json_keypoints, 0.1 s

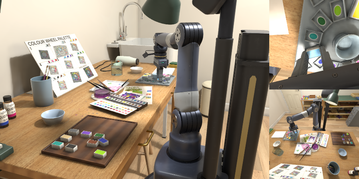R 264 -306 29, 1 -1 -100, 51 -86 1, 29. Base. Camera -57 970 402, 33 -89 -32, -94 -35 -1
{"arm": {"points": [263.5, -304.4, 149.3, 251.8, -284.5, 29.0, 276.6, -326.7, 29.6]}, "base": [0.0, 0.0, 0.000]}

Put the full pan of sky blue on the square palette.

{"arm": {"points": [263.9, -304.7, 148.8, 254.6, -288.6, 28.6, 274.8, -323.1, 29.0]}, "base": [0.0, 0.1, 0.000]}
